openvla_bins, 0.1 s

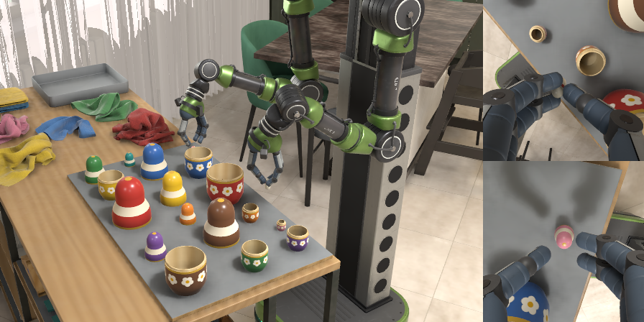R -162 -71 2069, 0 88 47, 69 -34 64, 25, tips 0 -21 146, 12 21 147, -12 21 147. L 66 48 1681, 4 88 47, -99 -4 16, 0, tips 0 8 146, 12 -9 147, -12 -10 147. Base. Camera 977, 0 -88 -47

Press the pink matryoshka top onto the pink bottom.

128 128 128 128 128 128 50 128 128 128 128 128 128 128 128 128 133 141 127 128 122 124 0 128 128 128 128 128 128 128 128 128 128 128 128
